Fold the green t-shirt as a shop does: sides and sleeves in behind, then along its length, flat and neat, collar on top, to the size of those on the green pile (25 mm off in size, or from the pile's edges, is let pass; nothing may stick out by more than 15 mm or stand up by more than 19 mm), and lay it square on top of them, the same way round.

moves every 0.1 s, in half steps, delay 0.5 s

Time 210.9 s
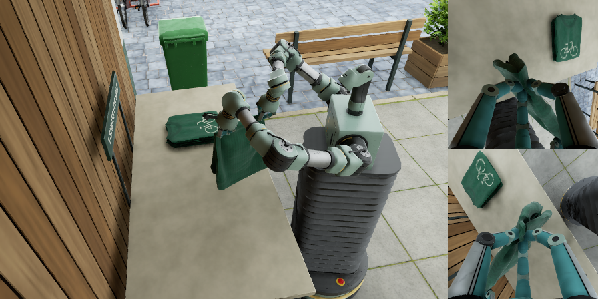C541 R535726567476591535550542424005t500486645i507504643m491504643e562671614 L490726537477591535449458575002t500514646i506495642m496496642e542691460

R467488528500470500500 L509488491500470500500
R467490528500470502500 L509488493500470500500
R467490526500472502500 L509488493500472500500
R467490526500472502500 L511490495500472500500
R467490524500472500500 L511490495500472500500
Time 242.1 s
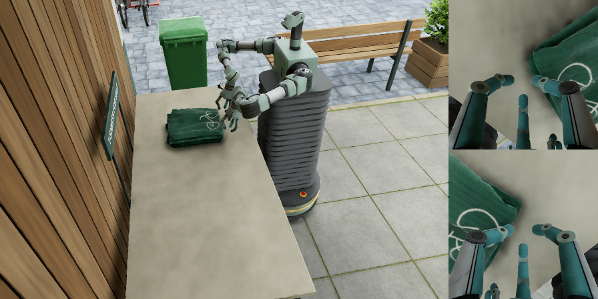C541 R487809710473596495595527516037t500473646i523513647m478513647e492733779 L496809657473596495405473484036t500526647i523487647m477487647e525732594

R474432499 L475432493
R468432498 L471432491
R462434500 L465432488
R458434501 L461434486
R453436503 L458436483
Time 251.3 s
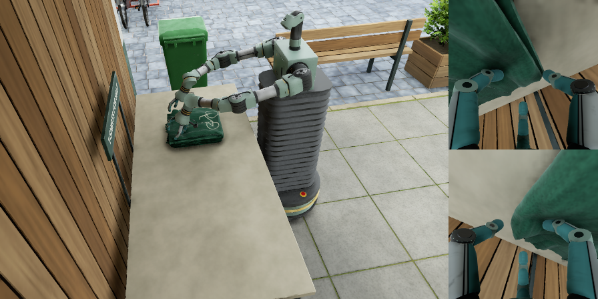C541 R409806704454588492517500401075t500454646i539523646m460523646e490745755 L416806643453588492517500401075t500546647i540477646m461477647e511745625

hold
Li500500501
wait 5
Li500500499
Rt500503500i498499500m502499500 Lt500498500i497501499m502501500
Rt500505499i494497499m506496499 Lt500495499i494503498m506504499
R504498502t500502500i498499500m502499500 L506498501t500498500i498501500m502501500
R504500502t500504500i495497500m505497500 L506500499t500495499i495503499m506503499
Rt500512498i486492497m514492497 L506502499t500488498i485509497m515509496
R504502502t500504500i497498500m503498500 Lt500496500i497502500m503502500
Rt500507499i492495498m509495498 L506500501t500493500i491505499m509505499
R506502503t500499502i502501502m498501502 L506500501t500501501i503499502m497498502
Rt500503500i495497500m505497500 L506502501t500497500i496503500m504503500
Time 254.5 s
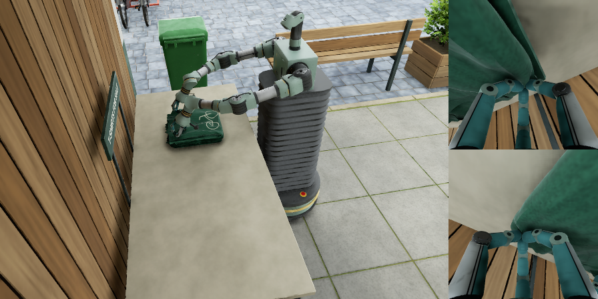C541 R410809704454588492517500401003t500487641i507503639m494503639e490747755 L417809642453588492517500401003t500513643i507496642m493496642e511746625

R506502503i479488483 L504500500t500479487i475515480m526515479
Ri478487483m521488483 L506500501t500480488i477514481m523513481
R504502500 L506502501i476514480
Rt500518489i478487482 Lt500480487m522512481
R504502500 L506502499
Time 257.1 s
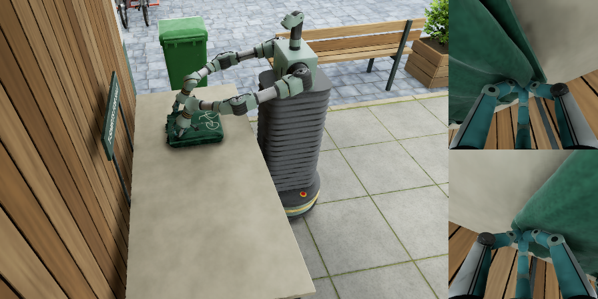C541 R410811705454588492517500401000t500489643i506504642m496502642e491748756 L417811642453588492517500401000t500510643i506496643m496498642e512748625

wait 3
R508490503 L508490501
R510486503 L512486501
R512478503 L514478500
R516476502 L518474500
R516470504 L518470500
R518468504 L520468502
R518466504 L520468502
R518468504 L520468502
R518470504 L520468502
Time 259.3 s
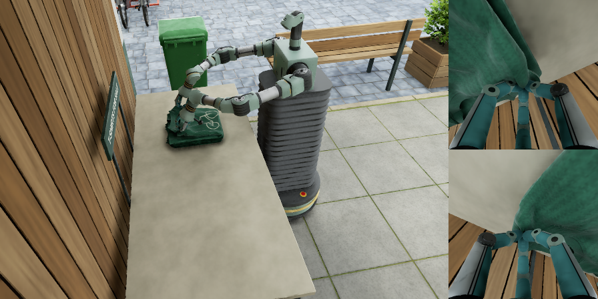C541 R415800706454588492517500401000t500489644i506504643m496502642e490742764 L424800642452588492517500401000t500510643i506496643m496498642e514741614

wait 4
R508492501502496500500 L508490501496504500500
R514486504506490501500 L514484502494508499500
R518478504508486503500 L520478502492514499500
R522474504510484503500 L522474504492516499500e503480488
R524472505510482503500 L524472503490518499500e504476486
R524472505510480503500 L526470503490520499500
R524470505512478503500 L528468503488522499500
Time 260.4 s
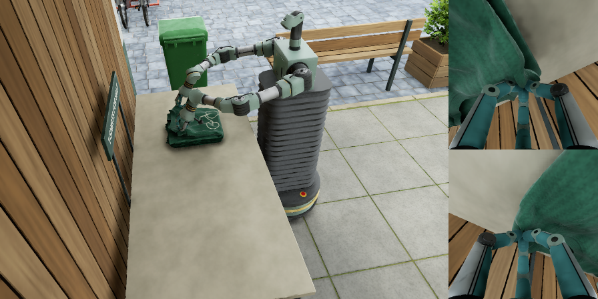C541 R416799706454588492518500402000t500489644i506504643m496502642e490741764 L424800642453588492516499401000t500510643i506496643m496498642e514741614

R526468505512478503500 L530468503486522498500
R530466505514476504500 L532464504486524498500
R531462508514474504500 L534464506486524498500
R532460506514474504500 L534462506486526498500
R532460506516472504500e500462514 L534460504484526498500
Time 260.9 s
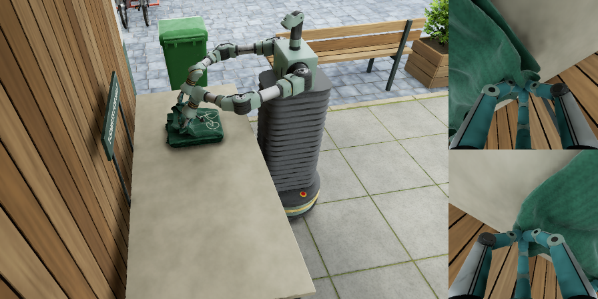C541 R419795707453588492529507405000t500489644i506504643m496502642e490738768 L428795643452587492505493400000t500510643i506496643m496498642e515736610

R534458506516472504500 L536458504484528496500
R534458506516470504500 L536458504484530496500
R535456508516470504500 L538456504484530496500
R535456508518468504500 L538456506482532498500
R536454506518468504500 L538454506482532498500
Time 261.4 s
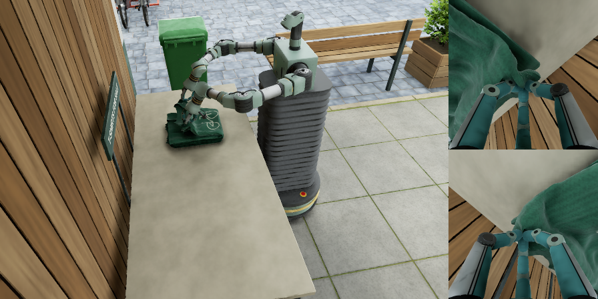C541 R424788708452587492544516412000t500490644i506504643m496502642e490733773 L433789644451587491488484402000t500510643i506496643m496498642e517731605

R536454506518468504500 L540454506482532498500
R536452506518470504500 L540452504482530498500
R537452508518470504500 L540452504482530496500
R538452506516472502500 L540450504484528496500m523512481
R538452506516472502500 L540450506484528496500
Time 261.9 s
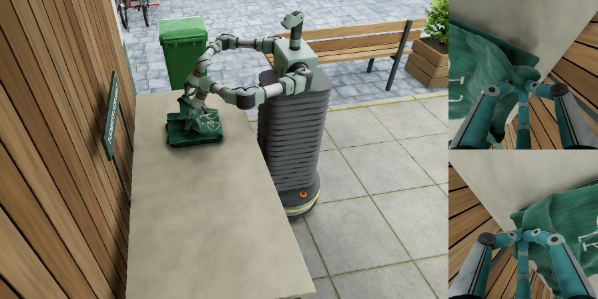C541 R431780709451587492561527425000t500490644i506504642m496502642e491724777 L440781645451587492468473409000t500510643i506496643m496498642e520723601

R536452506516472502500 L540452506484528496500
R536452506516472502500 L538452504484528496500
R536452506516474502500 L538452504484528498500
R536454506516474502500 L538452504484528498500
R534452506514474504500 L538454506484526498500
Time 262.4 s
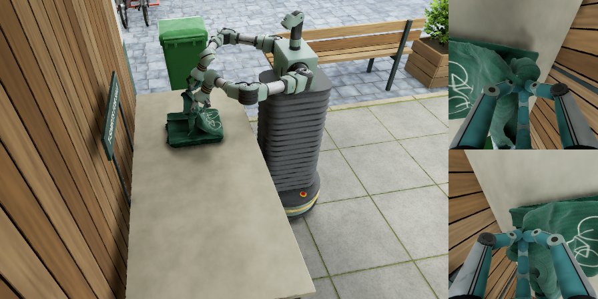C541 R437771710451587492573536443000t500490644i506504642m496502642e492716780 L447772646451587492450464421000t500510643i506496642m495498642e522715598

R534454506514474504500t500518488i477485480m523490482 L536454506484526496500
R531456508514474504500t500519488 L534454506486524496500
R531458508514476502500t500498504i503501505m497505506 L534456506486524496500
R532460506514476502500t500498503i503501504 L532456504486524498500
R530460503514478502500t500501502i501499503m499504504 L532460504486524498500
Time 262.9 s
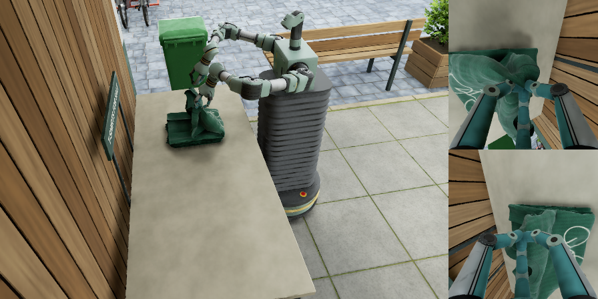C541 R444763711451587492582543461000t500491643i505504642m496499641e494708783 L454763646451587492436457436000t500510643i505496642m495498642e526707596

R528460503512478503500t500505500i496497500m503501501 L530460503488522499500
R526464505512480503500t500505500m503499500 L528464505488520497500
Rt500506500 L520474504
Rt500506497i492495496m507496496
Ri493496496m507496496
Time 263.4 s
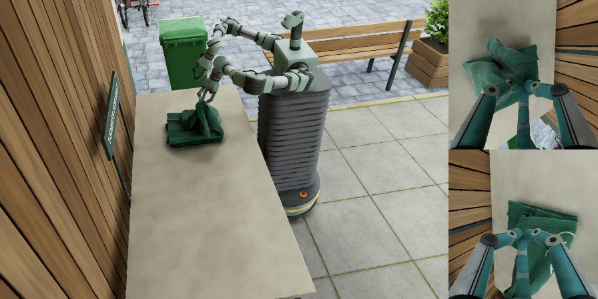C541 R450755712451587491586547480003t500488647i508505647m493502646e497701785 L460755647451587491426453452000t500510643i505496642m495498642e529700595

R502496500t500505497i492495496
Rm507496497
Ri493496496
R504498500i493496496
hold
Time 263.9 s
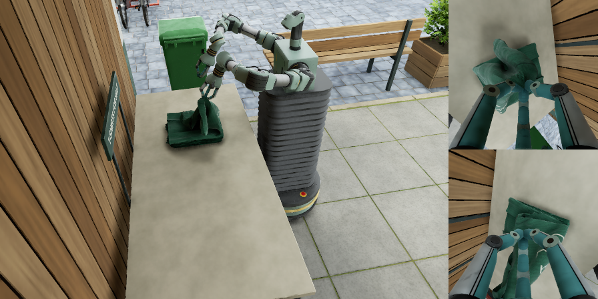C541 R453750713450586492587549492000t500492648i506504648m494503647e499696786 L464750648451587491421452463000t500510643i505496642m495498642e531695594

hold
hold
Ri494496496
Rm506497496
Rt500505497
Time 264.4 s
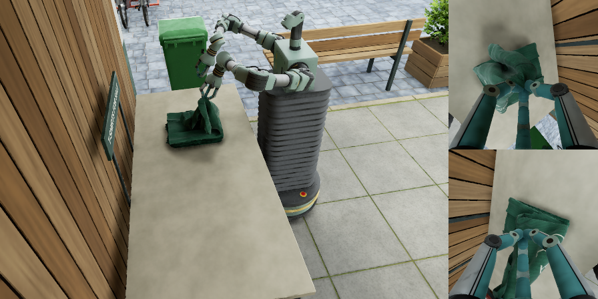C541 R453750713450586492587549492000t500492647i506503648m494503648e499696786 L464750648451587491421452463000t500510643i505496642m495498642e531695594

hold
hold
hold
hold
hold
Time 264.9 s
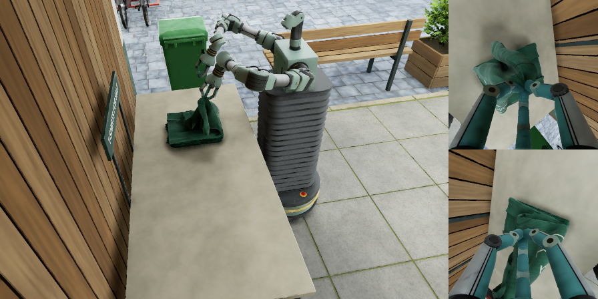C541 R453750713450586492587549492000t500492647i506503648m494503647e499696786 L464750648451587491421452463000t500510643i505496642m495498642e531695594

hold
Rt500504498
Ri495496497m505497497
hold
hold
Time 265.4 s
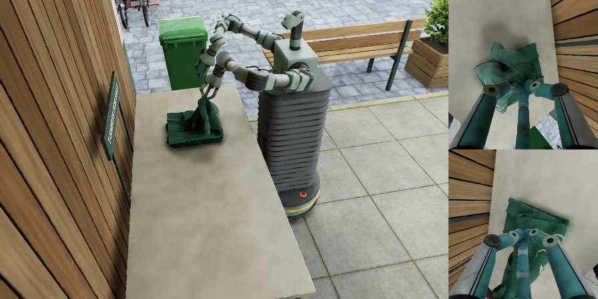C541 R453750713450586492587549492000t500492647i506503647m494503647e499696786 L464750648451587491421452463000t500510643i505496642m495498642e531695594

hold
hold
R498500498
R494502495500502498500t500502498i498498497m502499498
R491506495498504498500t500498499i503501499m497502499
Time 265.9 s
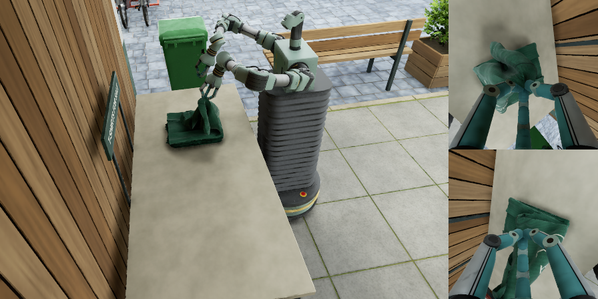C541 R453750713450586492587549492000t500492647i506503647m494503647e499696786 L464750648451587491421452463000t500510643i505496642m495498642e531695594

R489506493498504496500t500496499i505502499m495503499
R487508492498504496500t500494500i507504500m493504500
R487508490498504496500
R485512490498506496500t500495500i505503500m495503500
R483512490498506496500t500495500i504503500m496503500
R481512490498506496500i503503500m496503500
R481512488498506496500t500496500i504503500m496503500
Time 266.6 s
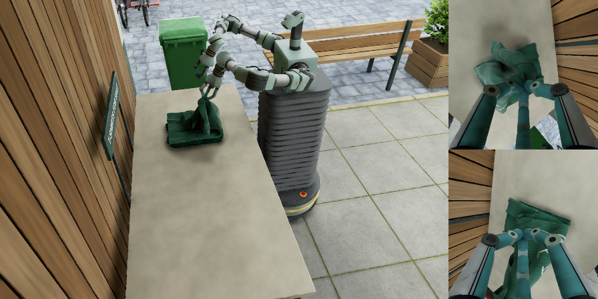C541 R451751712451587492587548490003t500490646i509504646m492504646e498697785 L464750648451587491421452463000t500510643i505496642m495498642e531695594

R479514488499508494500t500496500i504503500m496502500
R479516488497508494500t500496500i504503500m496502500
R477516487497508494500t500496500i504503500m496503500
R477514487497508494500t500496500i504502500m496503500
R477514487497508494500t500495500i504502500m496503500
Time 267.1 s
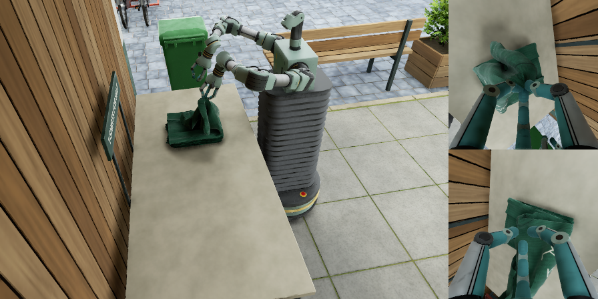C541 R448753710454588493588545487020t500481646i516508646m484509646e497699782 L464750648451587491421452463000t500510643i505496642m495498642e531695594

R477516485499508494500t500495500i504502500m496502500
R476516485499506494500t500494500i505503500m495503500
R476516485498506496500
R475516487496508496500t500494500i505503500m495503500
R477516487497508494500
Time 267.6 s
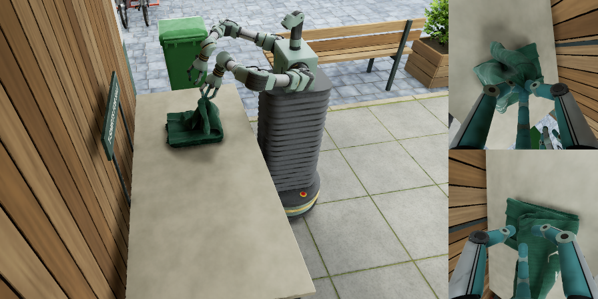C541 R443757708457590494589541481033t500476646i521512646m479512646e494702777 L464750648451587491421452463000t500510643i505496642m495498642e531695594

R477516487497508494500t500494500i505503500m495503500
R477516487497508494500
R477516487498508496500t500495500i505503500m495503500
R479514488498506496500
R481512488498506496500t500495500i505503500m495503500
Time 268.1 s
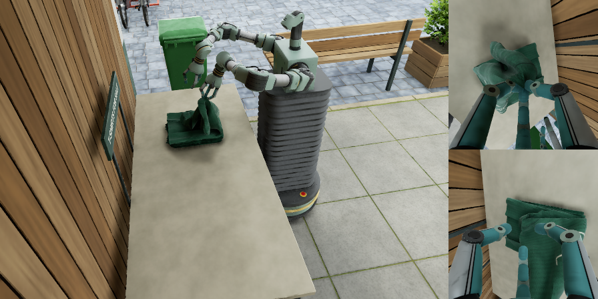C541 R438761705461592494590537476048t500468646i527516646m472516646e492705772 L464750648451587491421452463000t500510644i505496642m495498642e532695594

R481512490499506494500
R483512490498506496500t500495500i504503500m496503500
R483510492498506496500i504502500m496502500
R485510492498506496500t500496500i504502500m496502500
R487508492t500496500i504502500m496502500
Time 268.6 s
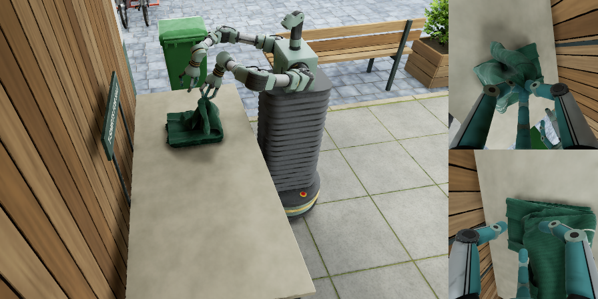C541 R433764702465593495590532471063t500460646i534519646m466519646e491708766 L464750648451587491421452463000t500510644i505496642m495498642e532695594

R489508493498504496500
R491506495498504498500
R494504497
hold
hold
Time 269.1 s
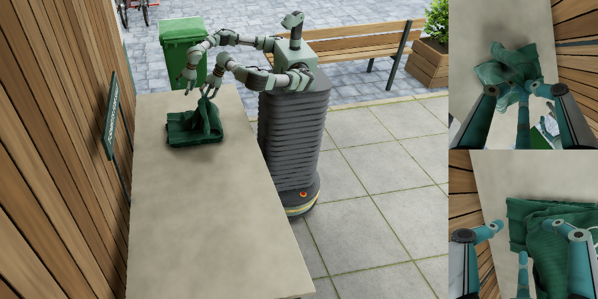C541 R429767700468595495590529467075t500454646i539523646m461523646e490710760 L464750648451587491421452463000t500510644i505496642m495498642e532695594

hold
hold
hold
R503500494500494500500
R504502486502486500500t500501500i498499500m502499500
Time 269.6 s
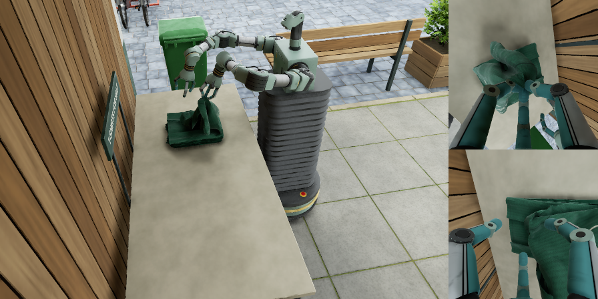C541 R427769699470595495590527465081t500451646i542524646m458524646e490712757 L464750648451587491421452463000t500510644i505496642m495498642e532695594

R504506478502480502500i499500500m501500500
R505506472504476502500m501499500
R505510470504472502500t500505500i495497500m505497500
R506510468504470504500t500501500i500499500m500500501
R506514468504466504500t500504500i495497500m505497500
R506516466506464505500t500501500i501500500m500500501
R506518464506462505500t500501500m501500500
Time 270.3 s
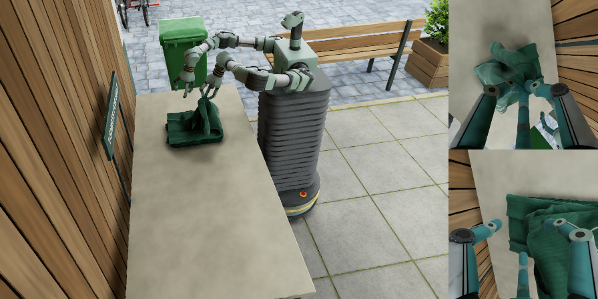C541 R427769697469595494592528471079t500452646i541524646m459524646e489712756 L464750648451587491421452463000t500510644i505496642m495498642e532695594

R506520464506460505500i500501500
R506524464506458505500
R506526464506458505500t500501500i499500500m501499500
R506528466506456505500t500504499i495497499m506496499
R506530468508454505500t500502500i498498500m502499500
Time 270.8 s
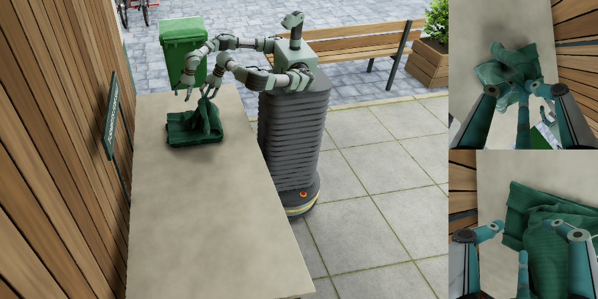C541 R427772690469595490595530493072t500456646i538522646m462522647e489714752 L464750648451587491421452463000t500510644i505496642m495498642e532695594

R507530471508452505500t500505500i493496499m507496499
R507532473508452505500t500501501i500500501m499500501
R507534477505454507500m499500500
R506536481505454507500m498501500
R506536483504464504500
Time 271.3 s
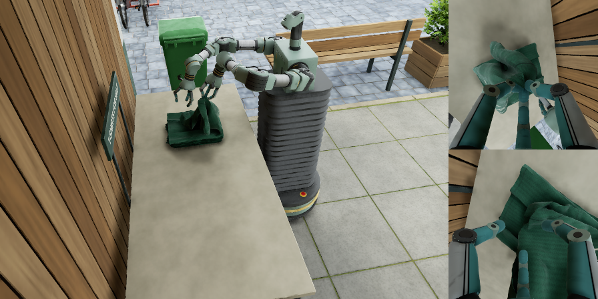C541 R428778682470594485592533521067t500458646i536521646m465520646e489718748 L464750648451587491421452463000t500510644i505496642m495498642e532695594

R506538487504474502500
R506538487
R507540489t500501500i499499500
R507542489
R507542491
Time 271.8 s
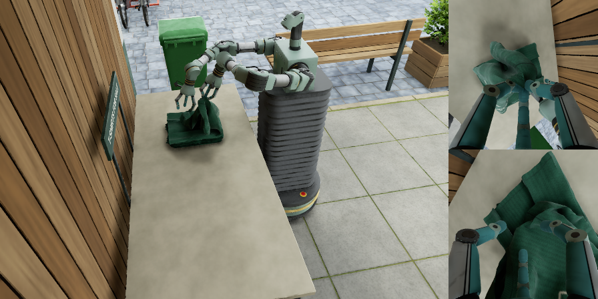C541 R428785677472594480579534550065t500459647i535520647m465520647e489722744 L464750648451587491421452463000t500510644i505496642m495498642e532695594

R507544495
R507542495m501500500
R508540497
R508538497
R506536499
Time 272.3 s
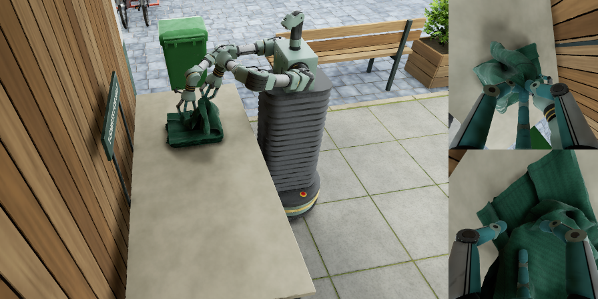C541 R429793674473594479574534558064t500460647i535520647m465520646e489728741 L464750648451587491421452463000t500510644i505496642m495498642e532695594

R506534499
R506532501
R506526501
R506518503
hold
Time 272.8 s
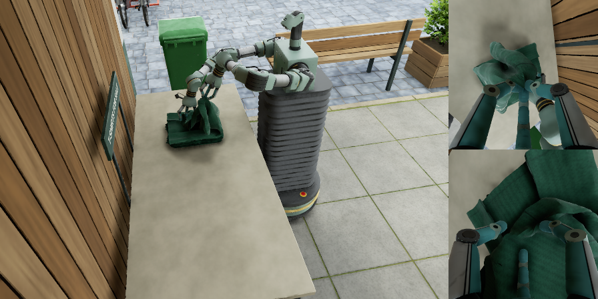C541 R430802672473594479575534557064t500460647i534520647m466520646e490733739 L464750648451587491421452463000t500510644i505496642m495498642e532695594

hold
hold
hold
hold
hold
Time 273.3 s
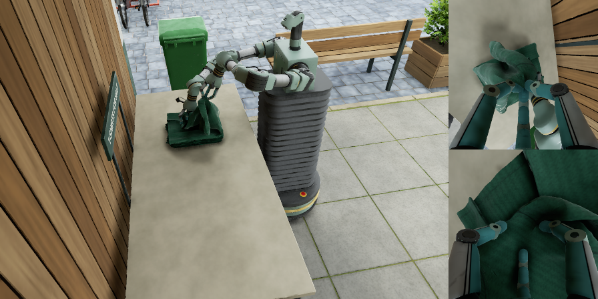C541 R430808672473594479575534557063t500460647i534520647m466520646e491737738 L464750648451587491421452463000t500510644i505496642m495498642e532695594

R504496504
hold
hold
R504496504
hold
Rm500499501
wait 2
Rm500500499
R504498502
hold
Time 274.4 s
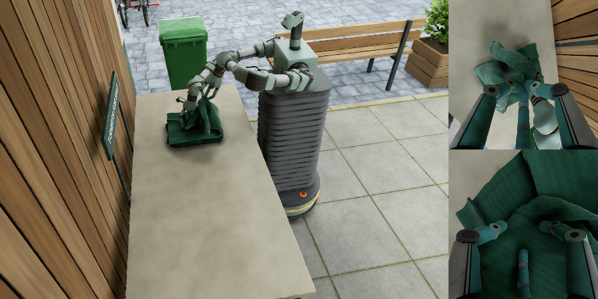C541 R430808672473594479575534557063t500460647i534520647m466520646e491738738 L464750648451587491421452463000t500510644i505496642m495498642e532695594

Rm500501500
hold
R504496504 L502498504 B500501500
R503496508 L501498508 B500502500
R503496512 L503498512 B500504500
R502496516 L502496516 B501506500
R502498520 L502496518 B501508500
R501498524 L500496522 B501510500
R501498530 L499498526 B500511500
R500496532 L500496532 B501512500
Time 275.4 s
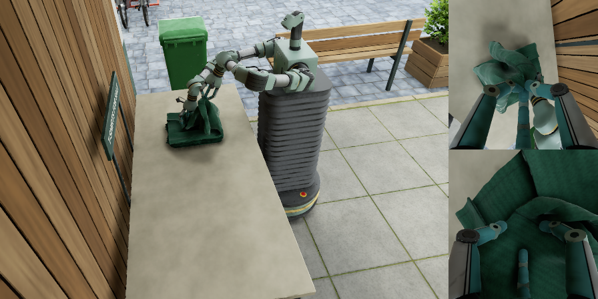C541 R430808673473594479575534557063t500460647i534520647m466520646e491738738 L464750648451587491421452463000t500510644i505496642m495498642e531695594

R500496536 L500496536 B501513501
R499496540 L499496540 B501515501
R499498542 L497498542 B501515500
R499496544 L499498542 B501516500
R499498544 L497498544 B501516500
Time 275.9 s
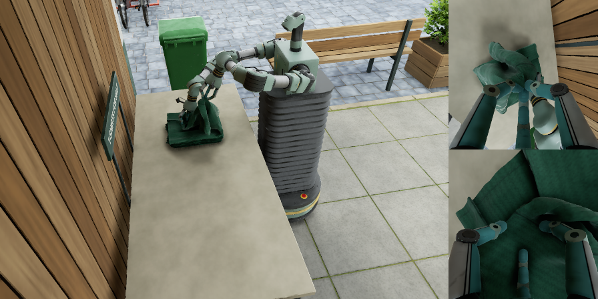C541 R430808672473594479575534557063t500460647i534520647m466520646e490737738 L464750647451587491421452463000t500510644i505496642m495498642e530694592

R499498546 L499498546 B501517500
R499496546 L499496546 B501516500
R499496546 L499496546 B501516500
R499496546 L499496544 B501516500
R499498544 L499498544 B501515500
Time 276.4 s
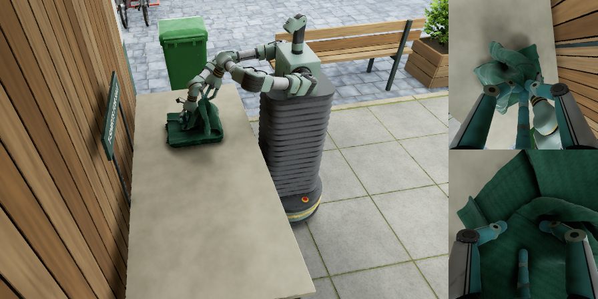C541 R431808671473594479575534557063t500460647i534520647m466520646e490737737 L464750646451587491421452463000t500510644i505496642m495498642e527693590

R499498540 L497498540 B501514501
R500498536 L498496538 B501513501
R500498536 L498496534 B501512500
R500496532 L501496530 B501510500
R501496528 L501498528 B501509500
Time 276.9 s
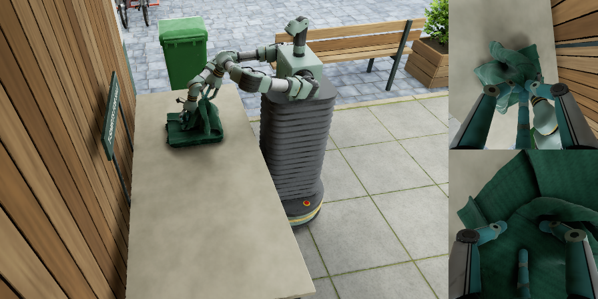C541 R431808671473594479575534557063t500460647i534520647m466520646e491736737 L464750646451587491421452463000t500510644i505496642m495498642e524693589

R499496524 L501498524 B500507500
R500498518 L502498518 B500506500
R503496512 L503496512 B500504500
R503496508
hold
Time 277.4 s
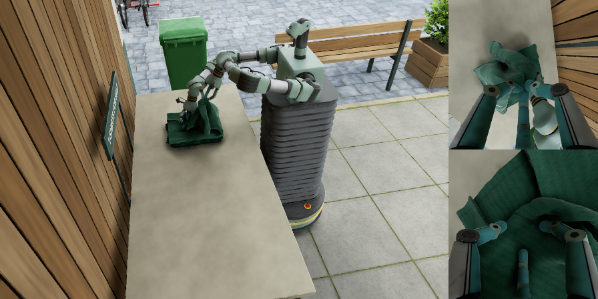C541 R431808671473594479574534558063t500460647i534520647m466520646e492736736 L464750646451587491421452463000t500510644i505496642m495498642e522692588

hold
hold
hold
hold
hold
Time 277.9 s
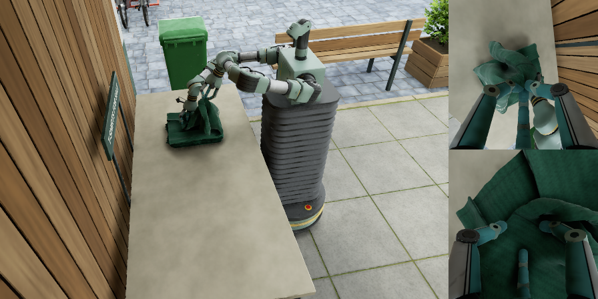C541 R431808672473594479574534557063t500460647i534520647m466520646e492736736 L464750647451587491421452463000t500510644i505496642m495498642e521692589

hold
R502498498
R500498498502500498500t500499500i501501500m499501501
R498498496502500496500m499501501
R498498496505500494500t500497500i503502500m498501500
R499498494505500494500
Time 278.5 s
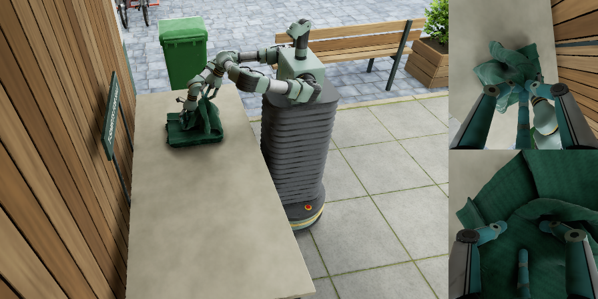C541 R430808672473594479574534557063t500460647i534520647m466520646e492736736 L464750648451587491421452463000t500510644i505496642m495498642e521692589

R499498494505500494500t500497500i503501500m497501500
R499500494507500495500m498501500
R498502496507500493500i502501500m498501500
R498502496507500491500
R500502496507500491500t500499500
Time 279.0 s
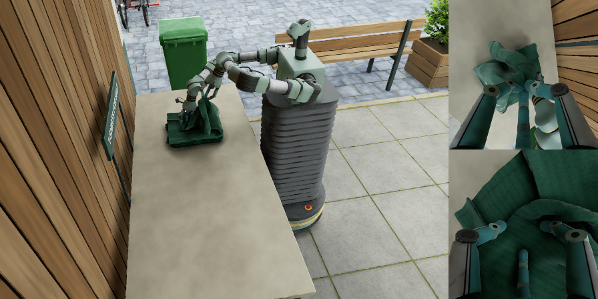C541 R430808672475595481575531558067t500458647i536521647m464521647e492736734 L464750648451587491421452463000t500510644i505496642m495498642e521692589

R500504496507500491500
R500504498507500493500
R502504498507500493500m499501500
R502502500507500495500
hold
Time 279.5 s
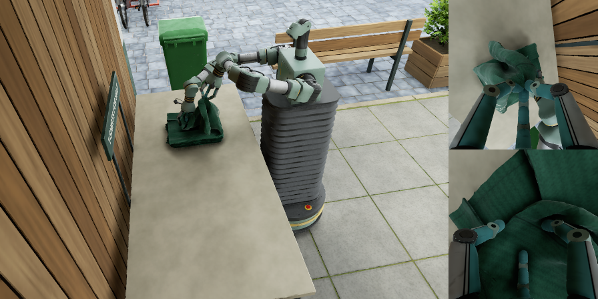C541 R429809671480597485577525559071t500456647i538522647m462522647e492736728 L464750648451587491421452463000t500510644i505496642m495498642e521692589

R504498500502500498500
Rm499500500
Ri502501500
hold
hold
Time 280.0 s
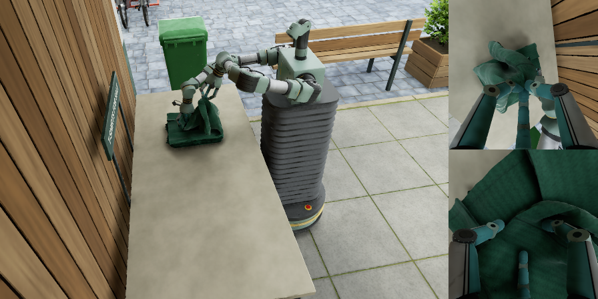C541 R429810671485598489578518560072t500456647i538522647m462522647e492736721 L464750648451587491421452463000t500510644i505496642m495498642e521692589

hold
hold
R506498499
hold
hold
R504498500
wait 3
R504498500502500498500i501500500
